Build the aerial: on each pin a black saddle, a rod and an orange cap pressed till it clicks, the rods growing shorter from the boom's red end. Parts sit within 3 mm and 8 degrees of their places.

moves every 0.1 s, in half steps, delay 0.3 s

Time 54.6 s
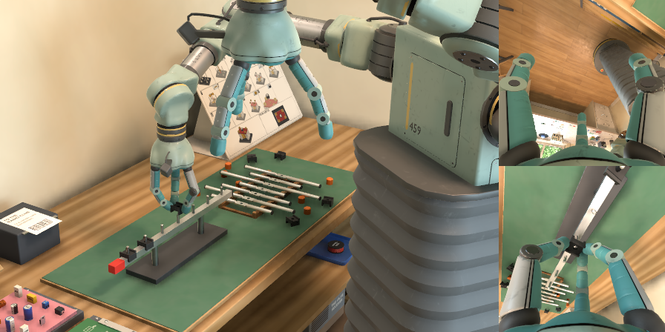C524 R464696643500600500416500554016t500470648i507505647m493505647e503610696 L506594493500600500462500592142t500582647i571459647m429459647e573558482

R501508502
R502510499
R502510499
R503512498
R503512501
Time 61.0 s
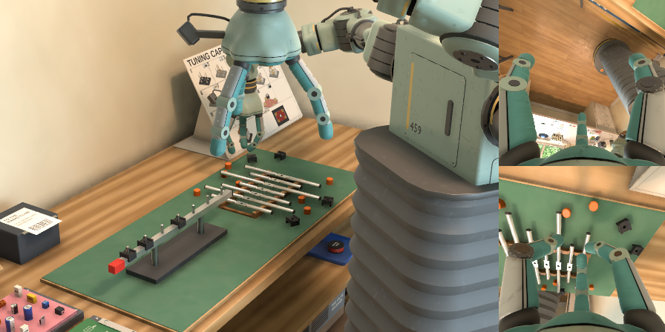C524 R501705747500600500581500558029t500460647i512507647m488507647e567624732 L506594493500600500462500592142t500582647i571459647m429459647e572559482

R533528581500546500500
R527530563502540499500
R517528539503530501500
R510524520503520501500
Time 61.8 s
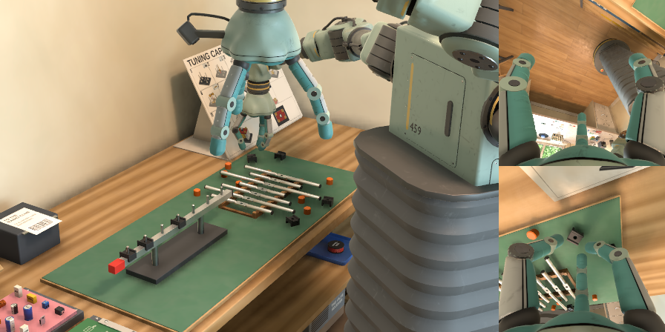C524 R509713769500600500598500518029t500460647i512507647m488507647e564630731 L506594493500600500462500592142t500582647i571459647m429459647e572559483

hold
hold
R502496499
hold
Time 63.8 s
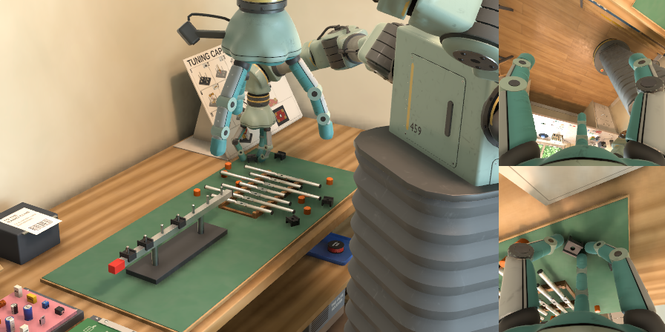C524 R509721769500600500599500516029t500461647i512507647m488507647e561634729 L506594493500600500462500592142t500582647i571459647m429459647e572559483

Rt500508499
Rt500509499m503498499
Rt500509498i497497499m504497498
Rt500510498i498495500m504495498
Rt500512497i499494500m504494498
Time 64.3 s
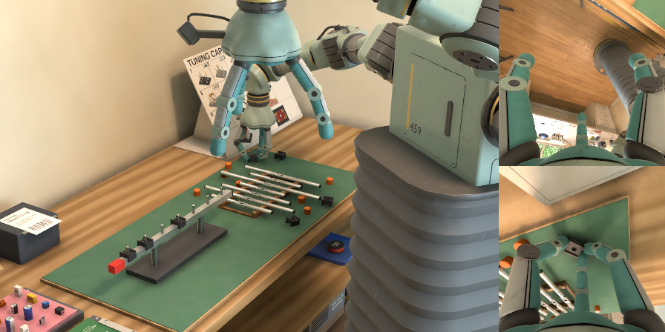C524 R509721769500600500599500516019t500469648i508506647m492505647e561634729 L506594493500600500462500592142t500582647i571459647m429459647e572559483

Rt500512496i498492499m504492497
Rt500513496i497491497m504491496
hold
hold
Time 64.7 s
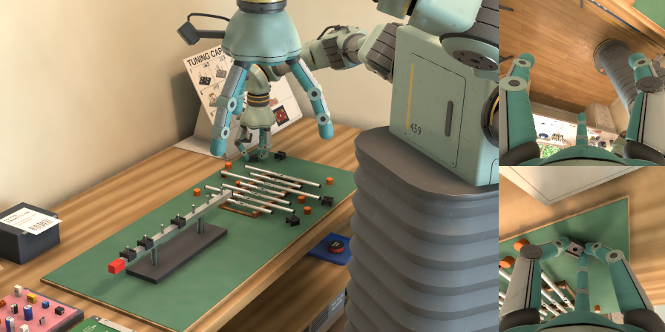C524 R509721769500600500599500516017t500471648i508506648m492506648e561634729 L506594493500600500462500592142t500582647i571459647m429459647e572559483

R500478493
R498458482e519480507
R491436454500504500500e535468511
R484426423500510500500
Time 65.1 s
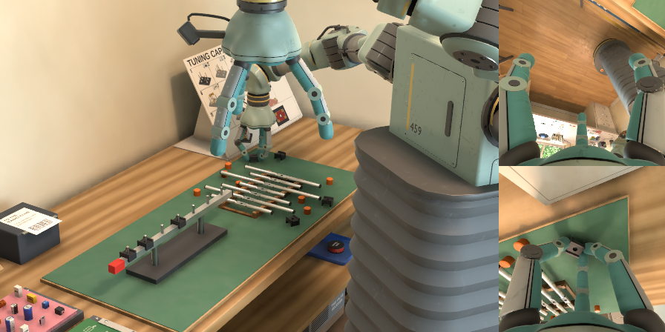C524 R509721769500600500599500516016t500471648i508506648m493506647e561634729 L506594493500600500462500592142t500582647i571459647m429459647e572559483

R473420395500516500500
R468418374500522500500
R464420365500524500500e518474506
R463422359500526500500e507482503
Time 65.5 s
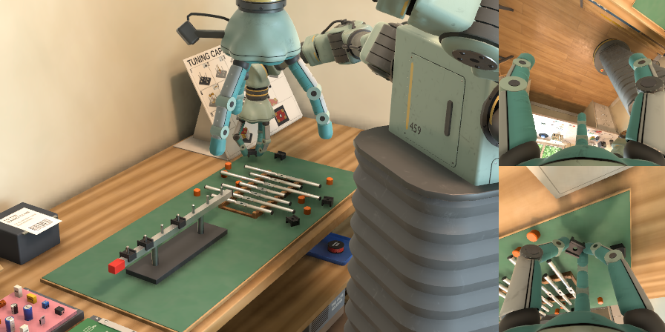C524 R508715764500600500599500515016t500471648i508506648m493506647e565630731 L506594493500600500462500592142t500582647i571459647m429459647e572559482

R462424357500528500500e491488501
R462428354498528501500
R462430354498528501500
R461436352498526501500
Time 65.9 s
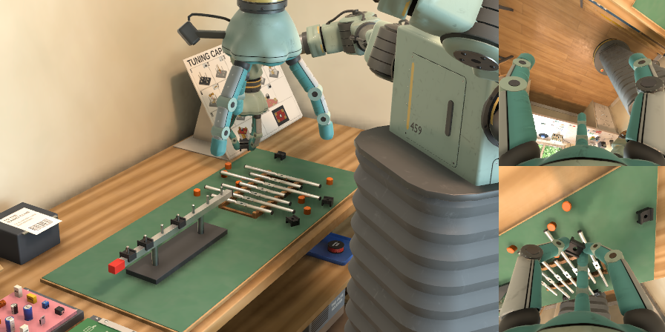C524 R503703745500600500600500504016t500471648i508506648m493506647e570626732 L506594493500600500462500592142t500582647i571459647m429459647e572559482

R460442351500526500500e435486493
R459448349500526500500e420488488
R459458345500528500500
R459468345500528500500
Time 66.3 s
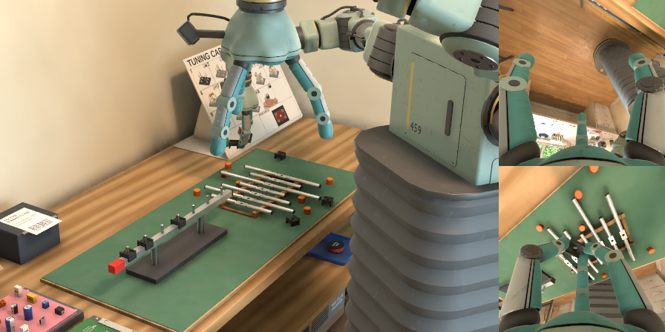C524 R496693724500600500599500489016t500471648i508506648m493506647e566624732 L506594493500600500462500592142t500582647i571459647m429459647e572559482

R460480342500528500500
R460490342498528501500
R460498342497528499500
R460504342497528499500
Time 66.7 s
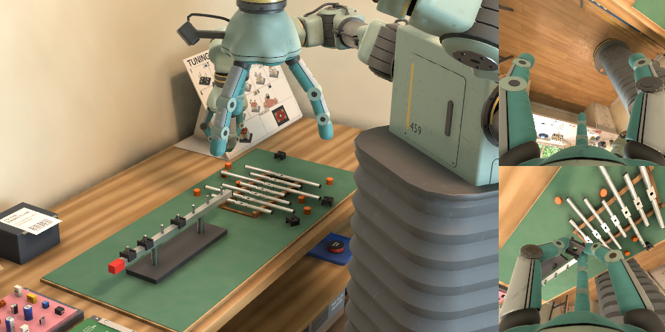C524 R490686701500600501597500476016t500471648i508506648m493506647e554621730 L506594493500600500462500592142t500582647i571459647m429459647e572559483

R460512342498528501500
R461520344498526501500
R467530365498524501500
R474538392498520501500
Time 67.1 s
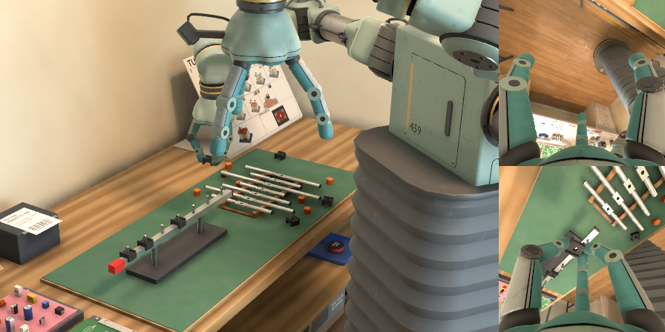C524 R484685680500600501593500464016t500471648i508506648m493506647e535614723 L506594493500600500462500592142t500582647i571459647m429459647e572559483

R486540431498516501500
R493536462498512501500
R501526486
R502514496
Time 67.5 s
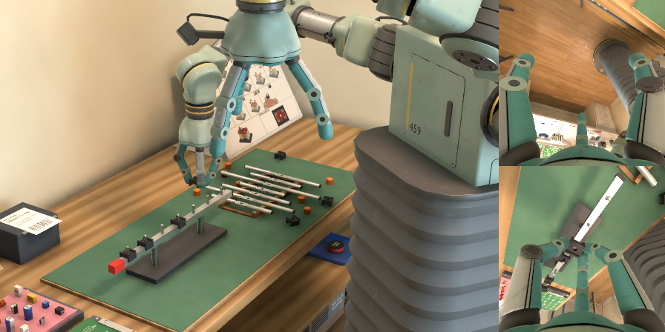C524 R477690656500600501587500451016t500471648i508506648m493506647e516609711 L506595493500600500462500592142t500582647i571459647m429459647e573559482

hold
R502500499
hold
hold
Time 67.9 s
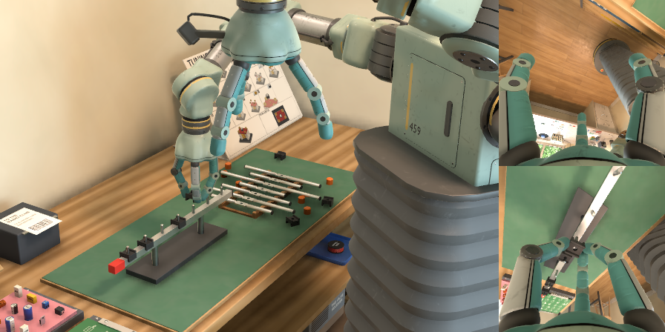C524 R476695652500600500584500446016t500471648i508506648m493506647e512610707 L506594493500600500462500592142t500582647i571459647m429459647e573558482

hold
hold
hold
hold
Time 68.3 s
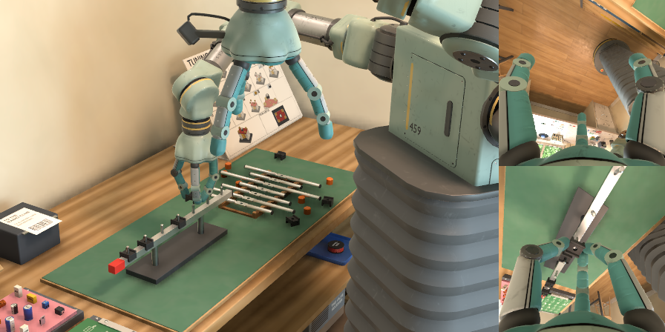C524 R476695651500600500584500446016t500471648i508506648m493506647e512611707 L506594493500600500462500592142t500582647i571459647m429459647e573559482

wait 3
R503500498
R505502497
R505506497
R505510497
R503512498
R503512498
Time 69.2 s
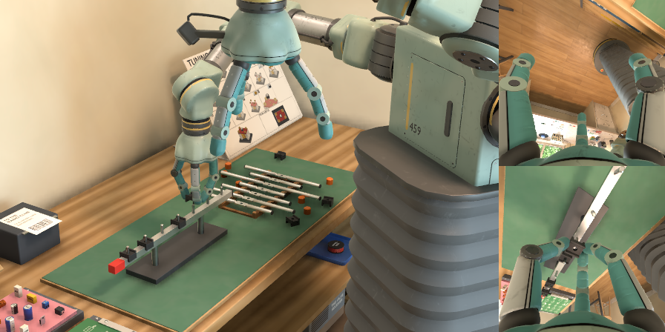C524 R476696651500600500584500446016t500471648i508506648m493506647e512611707 L506594493500600500462500592142t500582647i571459647m429459647e573559482

R503512498
R503510498
R502512499
R503512501
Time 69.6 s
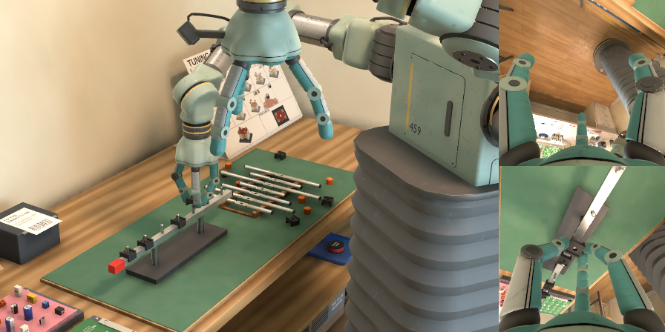C524 R476698651500600500584500446016t500471648i508506648m493506647e511611706 L506594493500600500462500592142t500582647i571459647m429459647e573559482

R503512501
R504512500
R503510498
R503512498
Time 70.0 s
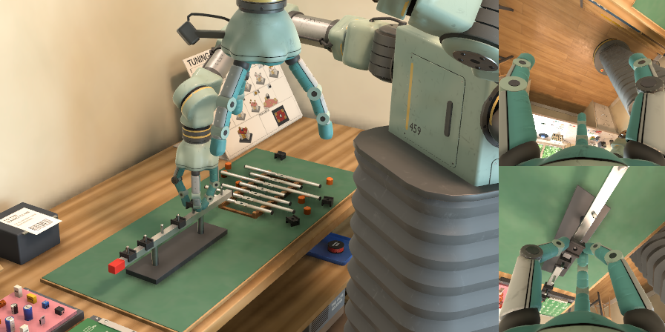C524 R476700651500600500585500447016t500471648i508506648m493506647e511612706 L506594493500600500462500592142t500582647i571459647m429459647e573559482

R502512499
R503512501
R503508501
hold
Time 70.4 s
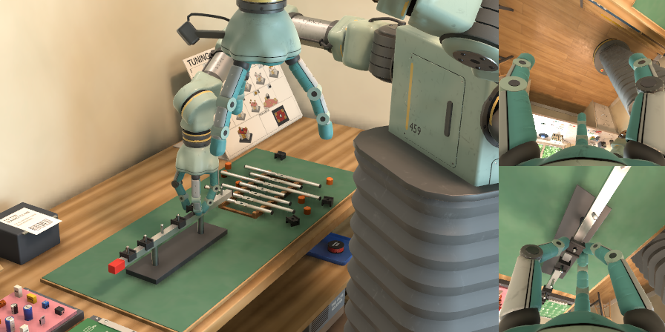C524 R476702651500600500584500446016t500471648i508506648m493506647e511613705 L506594493500600500462500592142t500582647i571459647m429459647e573559482

hold
hold
Rt500493500i502501500m497502500
Rt500494499i503502500
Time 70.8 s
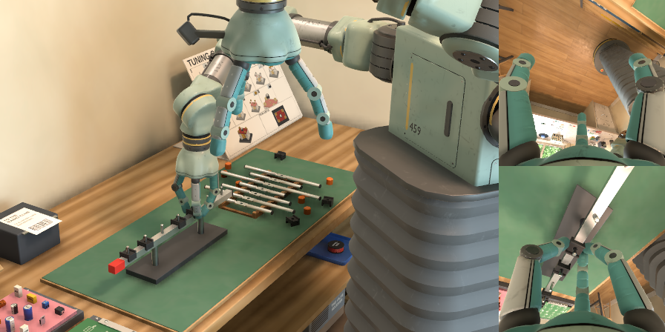C524 R476704651500600500584500446016t500471648i508506648m493506647e510614705 L506594493500600500462500592142t500582647i571459647m429459647e573559482

R503498498t500496498m497502500
Rt500494499i504502500m496502500
Rt500491500i501500500m498501500
Rt500494501m499500500
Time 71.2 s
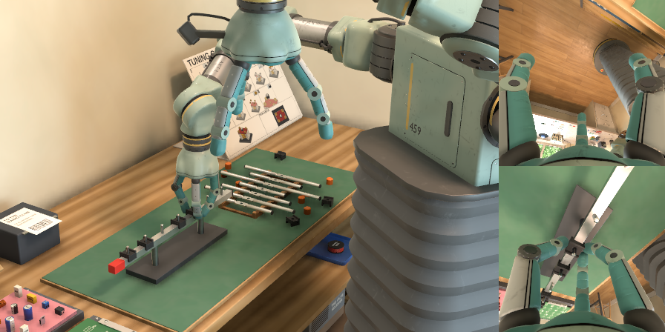C524 R476704651500600500584500446021t500467648i509506648m491507647e510614705 L506594493500600500462500592142t500582647i571459647m429459647e573559482

Rt500498500i500499499m500499500
Rt500501500
hold
Rt500501500
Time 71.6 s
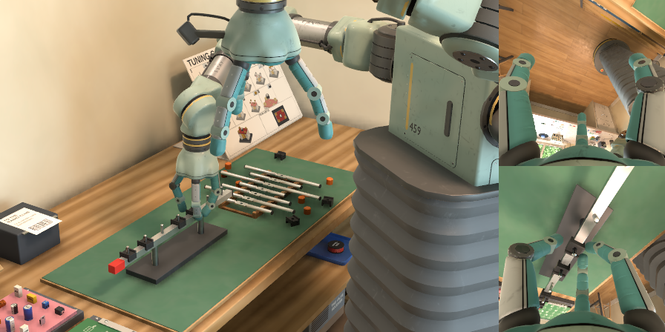C524 R476704651500600500584500446030t500459647i511507648m489508647e510614705 L506594493500600500462500592142t500582647i571459647m429459647e573559482

hold
hold
R504476500
R505452501
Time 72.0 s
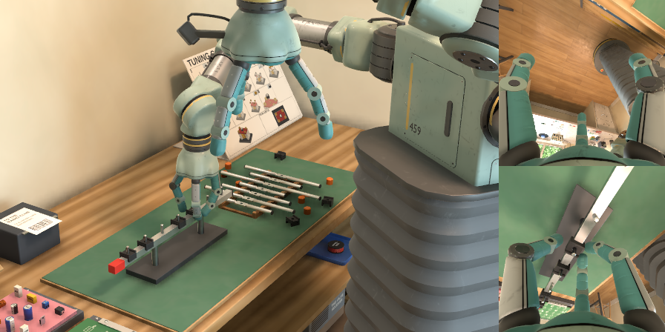C524 R476704651500600500584500446029t500460647i511507647m489507647e510614705 L506594493500600500462500592142t500582647i571459647m429459647e573559482

R510422513
R517404532
R533416566
R548438602
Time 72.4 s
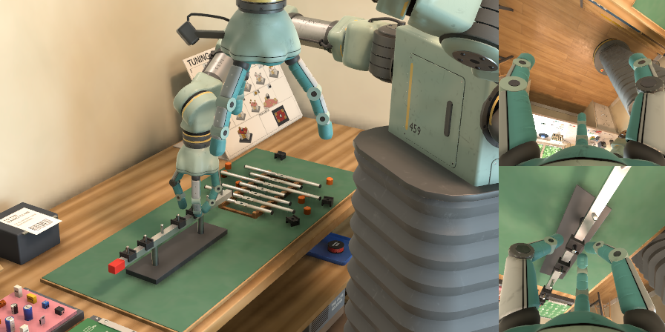C524 R476701651500600500584500447029t500460647i511507647m489507647e511613705 L506594493500600500462500592142t500582647i571459647m429459647e573559482

R560468630
R565486645
R567498649
R570504649502502499500e642544561
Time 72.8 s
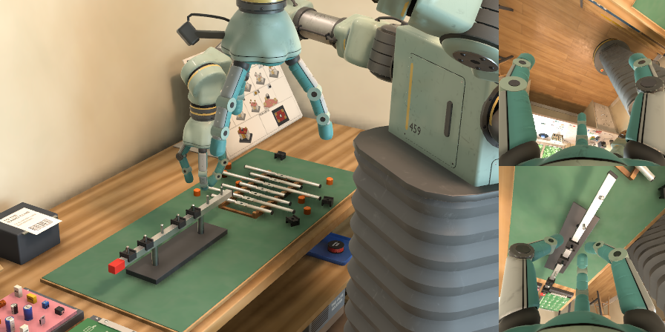C524 R480689661499600500584500446029t500460647i511507647m489507647e520611714 L506594493500600500462500592142t500582647i571459647m429459647e573558482

R569508648e640546548
R569510648
R569514648
R569518648
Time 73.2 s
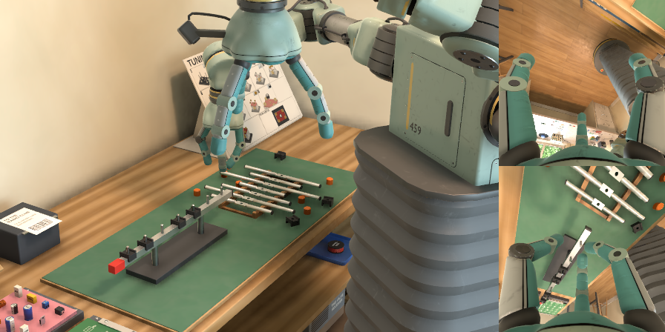C524 R490689683500600500584500446029t500460647i511507647m489507647e542616726 L506594493500600500462500592142t500582647i571459647m429459647e573559482

R569522648e611516512
R567526649e600512507
R567528649e588510502
R566530647e573504500
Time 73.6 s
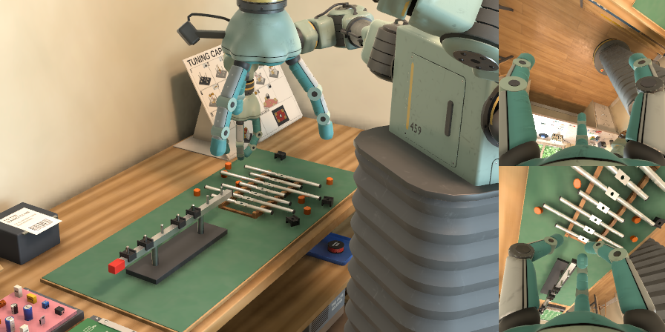C524 R500692706500600500584500446029t500460647i511507647m489507647e563622732 L506594493500600500462500592142t500582647i571459647m429459647e572559482

R568532646e560502498
R568534646e552506497
R567536644e537510496
R567538644e526512496
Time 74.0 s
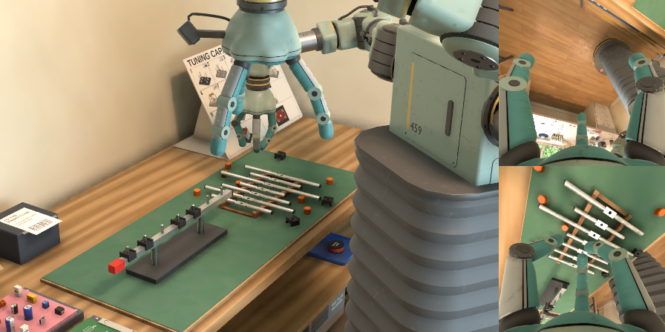C524 R509696728500600500584500446029t500460647i511507647m489507647e577624732 L506594493500600500462500592142t500582647i571459647m429459647e572559483

R567540644e506514499
R565542641e496516498
R556544623e486522497
R547546600e479526496
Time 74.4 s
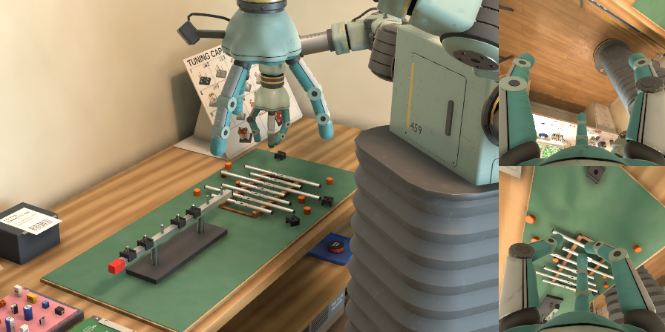C524 R519702750500600499584500446029t500460647i511507647m489507647e584625732 L506594493500600500462500592142t500582647i571459647m429459647e572559483

R531542566e476530496
R519536535e480524498
R508524514e486518497
R504514502
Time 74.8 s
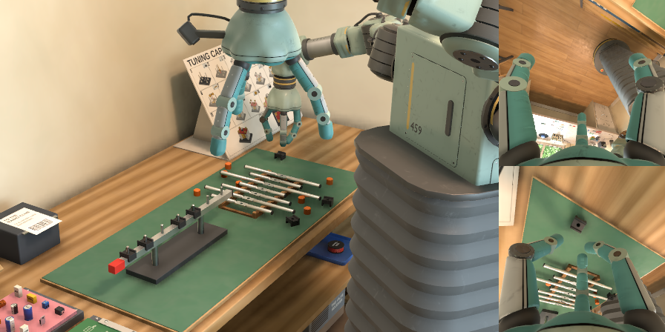C524 R527709768500600499584500446029t500460647i511507647m489507647e583628732 L506594493500600500462500592142t500582647i571459647m429459647e572559483

hold
hold
hold
hold
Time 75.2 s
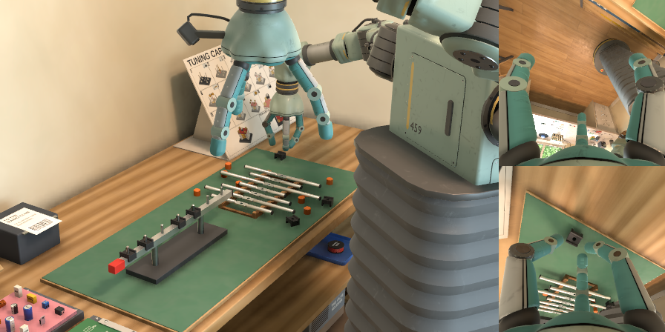C524 R528714771500600500584500446029t500460647i511507647m489507647e581631731 L506594493500600500462500592142t500582647i571459647m429459647e572559482

hold
R503512498
R503526498
R503536498
R502536499
R502526499
